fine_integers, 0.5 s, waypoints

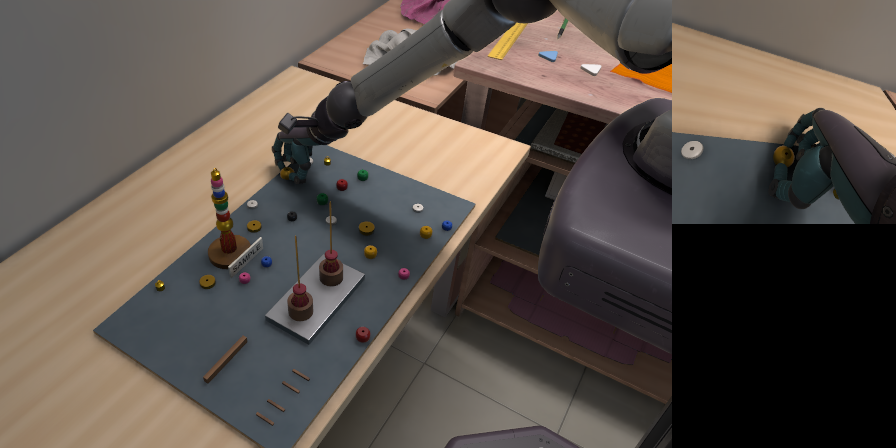R 709 -111 769, 7 25 -97, 96 -30 -1, 13, tips 17 27 107, 17 65 108, 6 44 64, -10 41 57, -21 41 51. Base. Camera 60 566 1512, 45 -58 -68, -79 -61 -1
70889,-11080,76937,-23878,-17600,-3081,1261,1721,2713,10665,1738,6520,10814,624,4429,6363,-962,4102,5688,-2138,4080,5118,0,0,0

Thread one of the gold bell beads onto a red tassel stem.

63513,-7505,85166,-25421,-15628,-3345,0,1709,3182,10444,1882,5721,10521,626,4448,6257,-1008,4343,5556,-2103,4088,5094,38,86,0
